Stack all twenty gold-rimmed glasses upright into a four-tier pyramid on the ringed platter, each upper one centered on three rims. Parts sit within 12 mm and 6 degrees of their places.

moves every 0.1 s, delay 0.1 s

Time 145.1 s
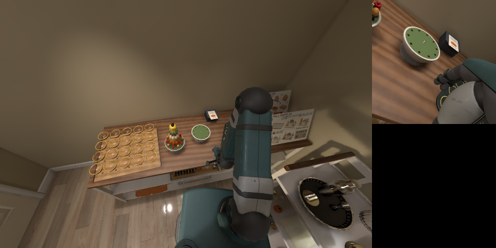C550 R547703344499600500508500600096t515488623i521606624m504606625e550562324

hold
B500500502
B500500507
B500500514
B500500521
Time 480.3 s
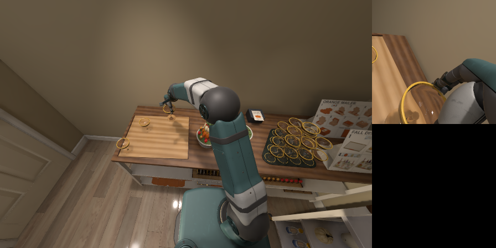C550 R475643408500600500460500592076t515503625i521596627m504593625e523551310

R554486514500509499500
R555487512500509500500
R555486510500510500500
R555486508500510500500
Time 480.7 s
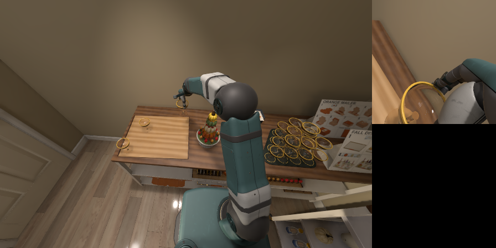C550 R497637414500600500473500596076t515503625i521596627m504593625e531548309

R555486507500509500500
R556486505500509499500
R556485503500509499500
R556485500500510500500
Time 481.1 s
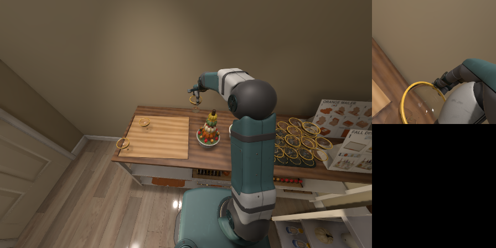C550 R520631417500600500487500599076t515503625i521596627m504593625e539545306

R556486499500510500500
R556486498500510500500
R556486496500509500500
R556485493500509499500
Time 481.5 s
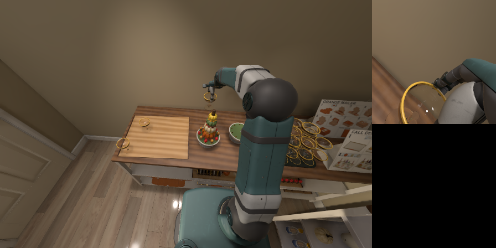C550 R544625416499600500502500600076t515503625i521596627m504593625e546543303

R555485492500509500500
R555485491500510500500
R555486489500510500500
R555486487500510500500
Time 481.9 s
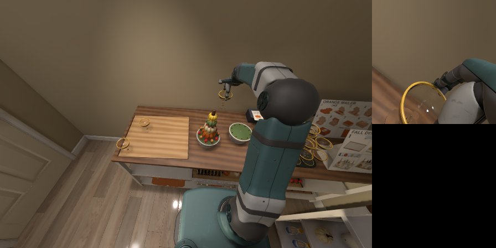C550 R569618412500600500519500598076t515503625i521596627m504593625e553541299

R555486486499510500500
R554486485499509500500
R553486483500509499500
R553486482500510499500
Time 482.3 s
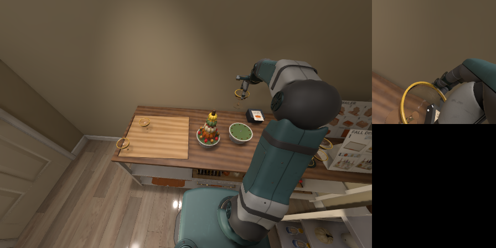C550 R589613407500600500531500595076t515503625i521596627m504593625e558540296

R553486480500510500500
R552486480500510500500
R552486478500510500500
R551487477500510499500
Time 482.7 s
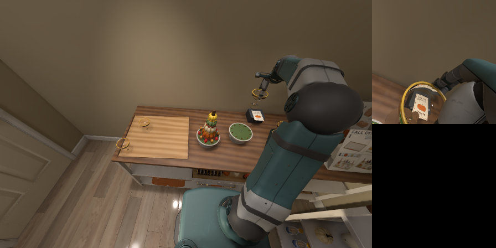C550 R611607399499600500545500589076t515503625i521596627m504593625e563540293

R551487476500509499500i500497501m500492500
R551487475500509500500
R550487474500510500500
R550487474500510500500
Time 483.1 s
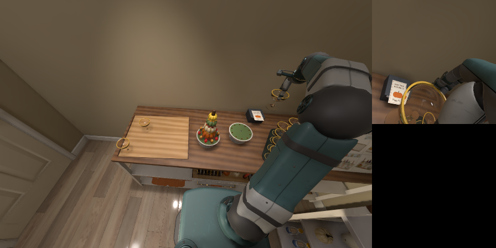C550 R632601390500600500558500582076t515504625i521596627m504593626e569541291

R550486473500509500500
R550486473500509499500
R549487474500509499500
R549487474500509500500
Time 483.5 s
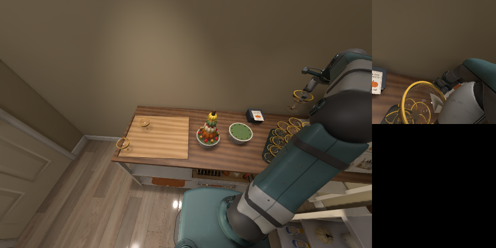C550 R653596379500600500569500573076t515504625i521596627m504593626e577543291

R549487474500509500500
R549487473500508500500
R549488473500508499500
R549494474500508499500
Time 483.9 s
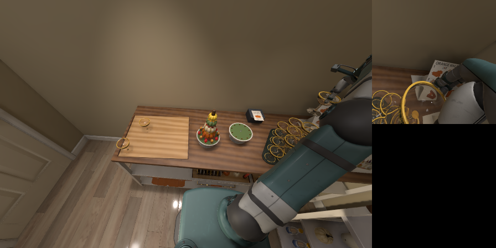C550 R674590368500600500578500563076t515504625i521596627m504593626e588550292

R547504475500508500500
R539522479500506500500
R528539484500504499500
R515549491500502499500
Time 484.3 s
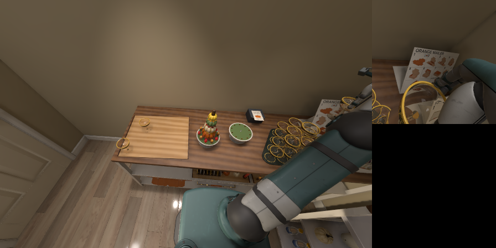C550 R692596359499600500584501555076t515504625i521596627m504593626e597558292

R507553495
R503554498
R501552499
R500542499
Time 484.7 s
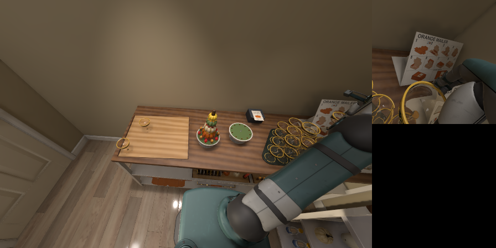C550 R696619357500600500584500554076t515504625i521596627m504593626e599559292

R499529499
R499514500
hold
hold
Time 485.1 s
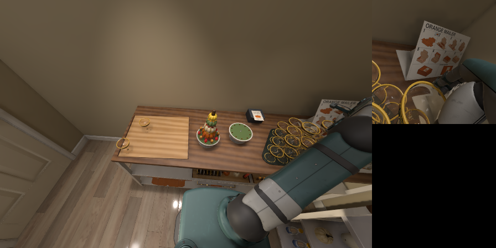C550 R696630357500600500584500554076t515504625i521596627m504593626e600560292

R500499500
hold
hold
R500499499
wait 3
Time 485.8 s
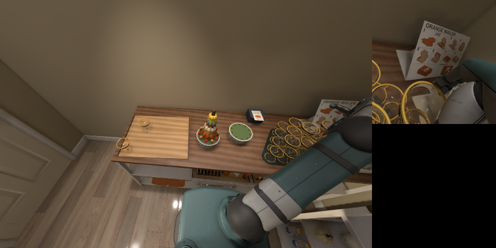C550 R696630357500600500584500554076t515504625i521596627m504593626e600560292

R500505499
R500511499500501500500
R500513499
R500511499
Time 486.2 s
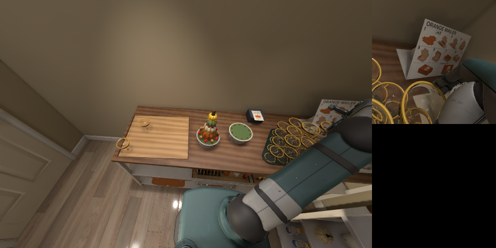C550 R696633357500600500585500553076t515504625i521596627m504593626e600560292

R500506500500500500500
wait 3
Rt500508500i500498500m500495500
Rt500499500i500501500m500499500
Rt500498500i500502500m500502500
Rt500497500m500505500
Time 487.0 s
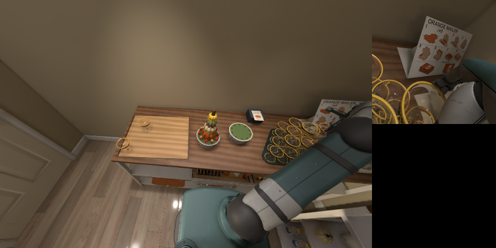C550 R696635357500600500585500553078t515502625i521596627m504594626e601561293

Rt500491500i500504499m500510500
Rt500489499i500505499
Rt500492499i500506498
Ri500502499
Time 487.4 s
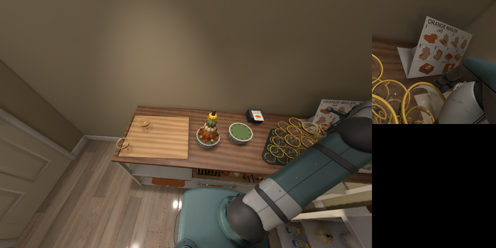C550 R696635357500600500585500553095t515492624i521601626m504603626e601561293

hold
hold
R497486501i500504499
R492473504500499500500
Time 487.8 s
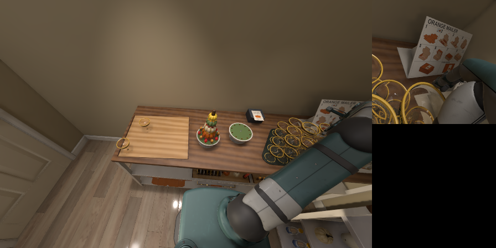C550 R696634357500600500585500553095t515491624i521599626m504604626e600560292

R478467511501497500500
R465470518501496500500
R456481522501495501500
R451492525501494501500
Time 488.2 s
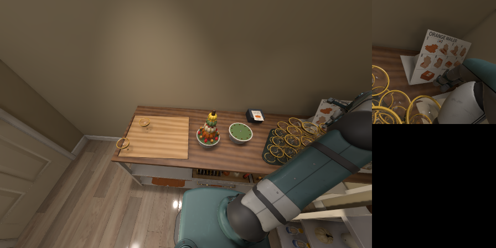C550 R685622362500600501582499557096t515491624i521603625m504604626e591552291

R450500527501494501500
R449503527501494501500
R449505527501493501500
R449507527501493501500
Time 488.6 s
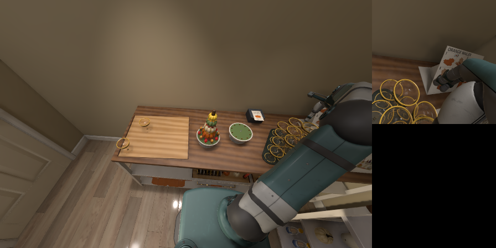C550 R663622373499600503576499565096t515491624i521603625m504604626e581546292

R449507527501493502500
R449506528501493502500
R448507527502493501500
R448506527502492501500
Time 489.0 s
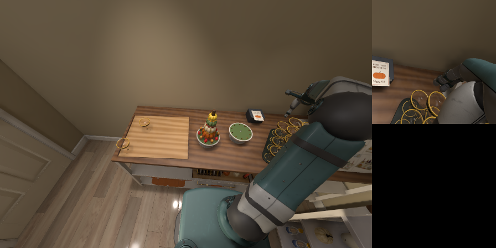C550 R642624384496600505569499573096t515491624i521603625m504604626e573543293

R448506526501492502500
R448507526501492502500
R448507525501492502500
R447506524501492502500
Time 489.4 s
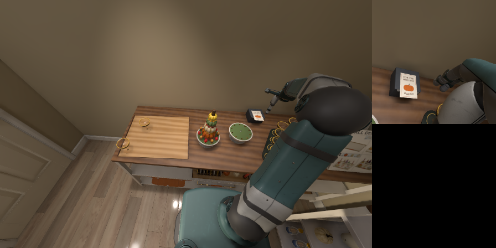C550 R620627395494600506560499580096t515491624i521603625m504604626e566542296

R446506523501492502500
R446506522502492502500
R446507521502492502500
R445507520501492502500
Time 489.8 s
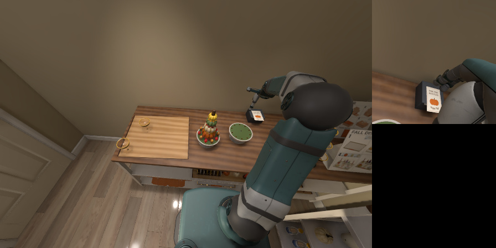C550 R594631405491599507548498588096t515491624i521603625m504604626e560542299

R445507519501492502500
R445506518501492502500
R444507517501492502500
R443507516501492502500
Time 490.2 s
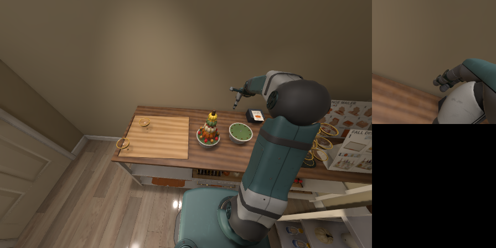C550 R574633411488599507539499592096t515491624i521603625m504604626e554543303

R443507514501492502500
R444506513501492502500
R444507512501492502500
R443507511501492502500
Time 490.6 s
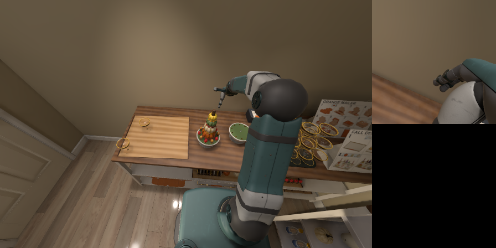C550 R550636417485599506527498596096t515491624i521603625m504604626e547546307

R442507508500493502500
R442506507500493502500
R443506506501493502500
R443507505501493502500
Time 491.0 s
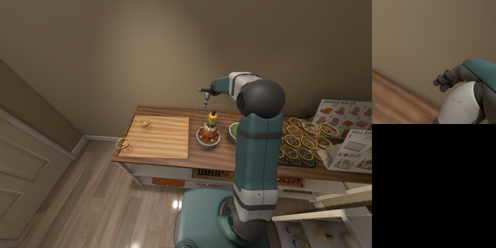C550 R526639420482598504516499599096t515491624i521603625m504604626e540549311

R442507503500493502500
R442507502500493502500
R442507500500493502500
R442506499500493502500
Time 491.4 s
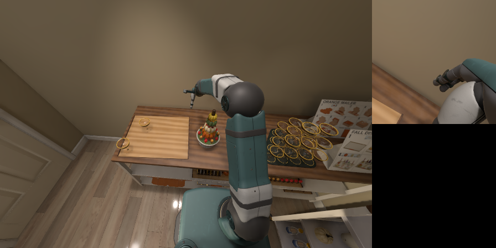C550 R502642422478598502506499600096t515491624i521603625m504604626e531553315

R442506497500493502500
R443506496500493502500
R443507494500493502500
R443507493500494502500
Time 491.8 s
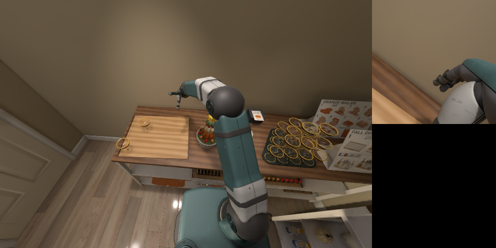C550 R477645420476597499495500600096t515491624i521603625m504604626e522558317

R443506492500494502500
R444506492500494502500
R444507492500494502500
R444508492500494502500
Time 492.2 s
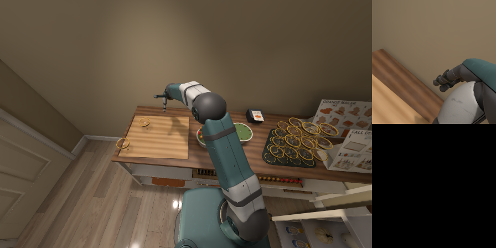C550 R453648417474596496485500599096t515491624i521603625m504604626e511566319

R444511492500494502500
R446515492500495502500
R450523493500496502500
R456532493500496502500
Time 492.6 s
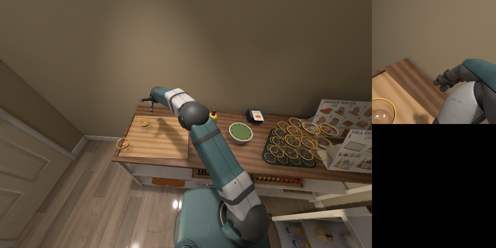C550 R430653413472596493477500597096t515491624i521603625m504604626e501578321

R465542495500497502500
R475546496500498501500
R487540498500499501500
R495530499
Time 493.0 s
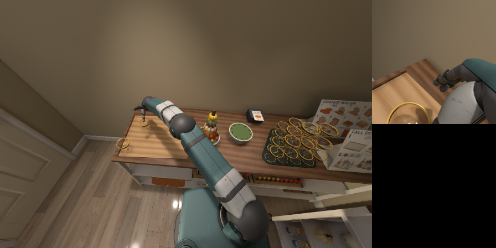C550 R416671411471595491473501596096t515491624i521603625m504604626e494595323

R499516499
hold
hold
hold
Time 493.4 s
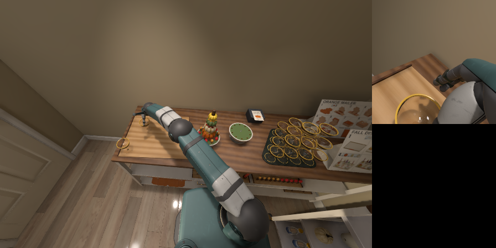C550 R415677411470595491473500596096t515491624i521603625m504604626e493597323

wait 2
R500500501
hold
R501500501
hold
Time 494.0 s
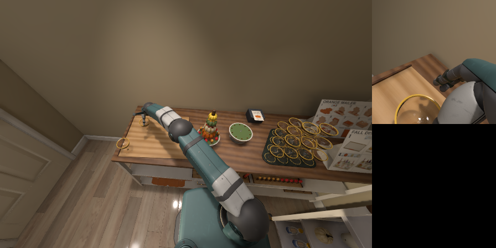C550 R416677411470595492473500596096t515491624i521603625m504604626e493598323

hold
R500508500
R500517500
R500521500
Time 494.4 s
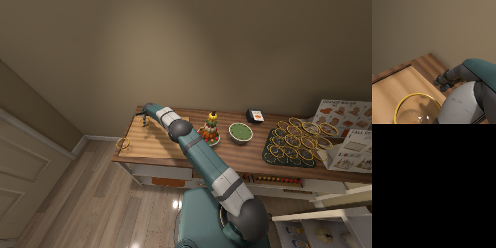C550 R415681411470595492473500596096t515491624i521603625m504604626e493600324

R500518500
R501511500
hold
hold
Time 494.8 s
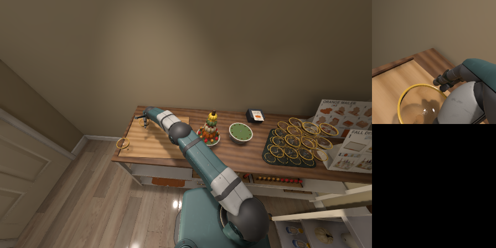C550 R416686411470595492473500596096t515491624i521603625m504604626e493604324

hold
Rt500506500i500496500m501496499
hold
Rt500506500i500495500m500496500
Rt500505500i500496500m500495500
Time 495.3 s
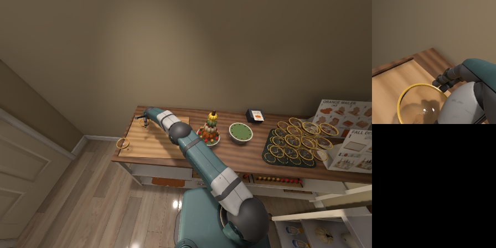C550 R416686411470595492473500596088t515497624i521599625m504600625e493604324

Rt500506500i500495500m500494500
Rt500506500i500495500m500495500
Rt500506500i500495500m500495500
Rt500501500i500501500m500495500
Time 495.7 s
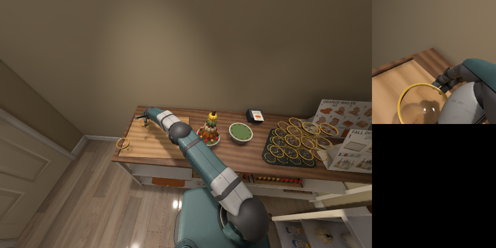C550 R416686411470595492473500596077t515501624i521594625m504593625e493604324

Ri500501500m500495500
Rt500506500i500497500m500499500
Rt500514501i500491501m500498500
Rt501522500i500487501m500496500
Rt501522500i500487501m500493500
Ri499486501
hold
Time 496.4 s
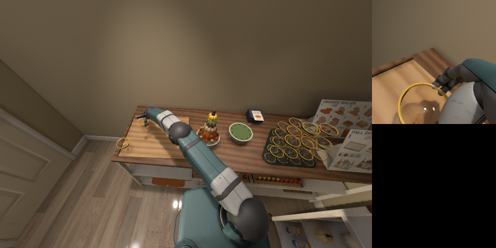C550 R416686411470595492473500596074t515504624i521593625m504593625e493604324

hold
R501485500
R505470500
R514458501500502500500
R524453502500503500500
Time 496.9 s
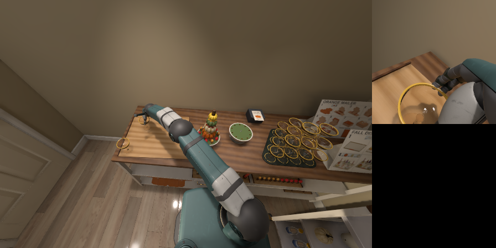C550 R418675411470595492474500597074t515504624i521593626m504593625e495594323

R534456503500504500500
R542463503500505500500
R548471503500506500500
R552477504499507500500
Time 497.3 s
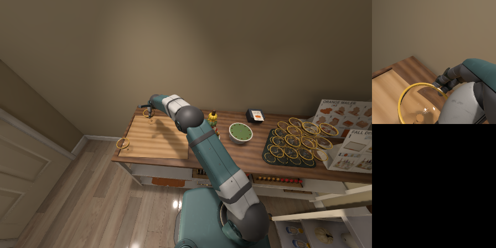C550 R435659413469595495481499598074t515504624i521593626m504593625e504574320

R554481505499507499500
R555484505499507499500
R555485505500508500500
R555485505500508500500
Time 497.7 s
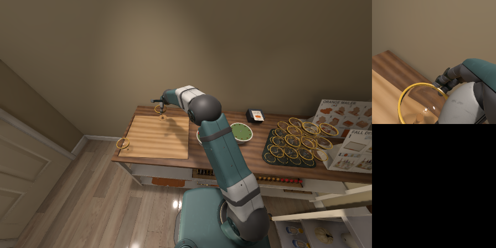C550 R458652415469595498493500600074t515504624i521593626m504593625e515562317

R556485505500508500500
R556485505499508500500
R556486504499509500500
R555486503500509500500
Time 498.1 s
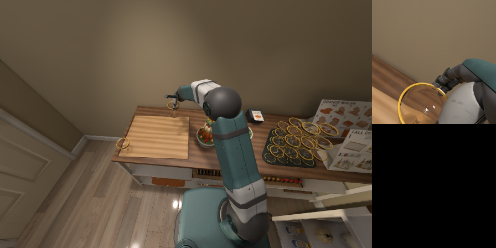C550 R482646417469595502506500600074t515504624i521593626m504593625e525554314

R556485502500508499500
R556485500500508499500
R556485499500509500500
R556485499499510500500
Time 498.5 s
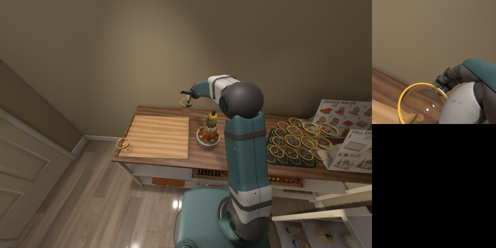C550 R505639418469595507519499598074t515504624i521593626m504593625e534548310

R557485498499510500500
R557485497500509499500
R556484496500509499500
R556484495500510500500
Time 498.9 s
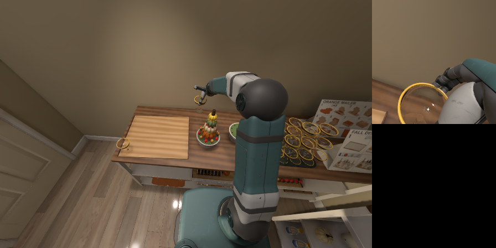C550 R529633417471595510533500594074t515504624i521593626m504593625e542544305

R556486494500510500500
R556485493500510500500
R556485492500510500500
R556485491500510499500
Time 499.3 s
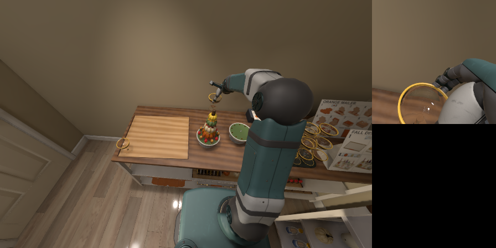C550 R552626414472595515547500588074t515504624i521593626m504593625e549541300

R556485490500509499500
R555485489500510500500
R555485488499510500500
R555485487500510500500
